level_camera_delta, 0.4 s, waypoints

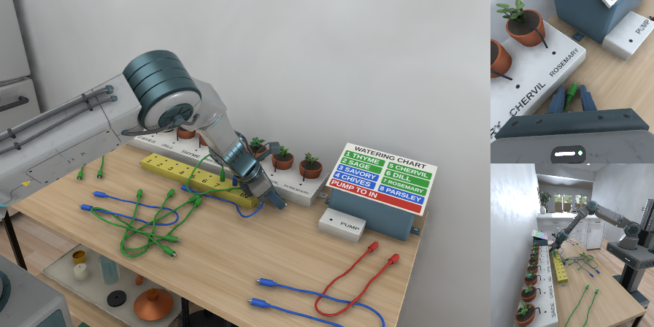R 109 610 851, 61 77 18, 28 1 -96, 29. Base. Camera 625, 2 51 86, 100 -4 0

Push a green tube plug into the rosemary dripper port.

R500499499496501511500 B500500500
